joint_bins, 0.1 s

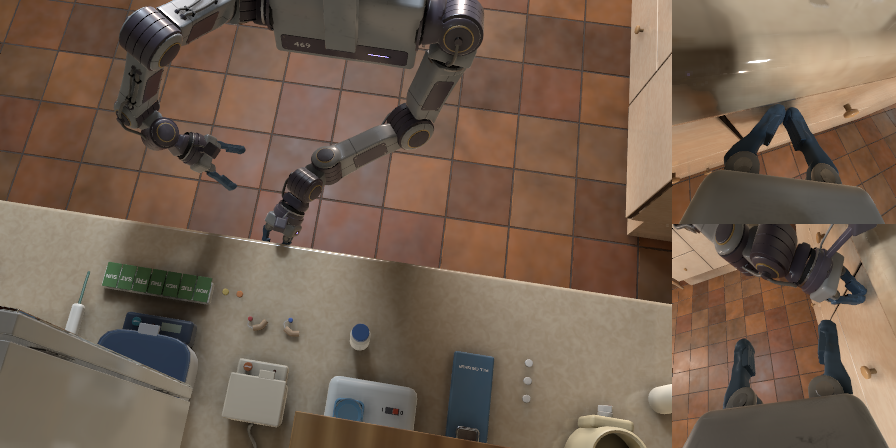R joints 128 16 -28 115 -64 -28 81, 321 -199 271, 0 77 -64, 100 0 0, 72. L joints 23 -8 122 73 -24 39 12, 464 -109 155, 78 -36 -50, -44 -90 -4, 0. Torso joints 666. Base. Camera 857 136 1602, -32 -7 -95, -17 98 -1

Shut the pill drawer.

128 128 128 128 128 128 128 254 125 131 125 136 123 132 126 1 128 128 128 128
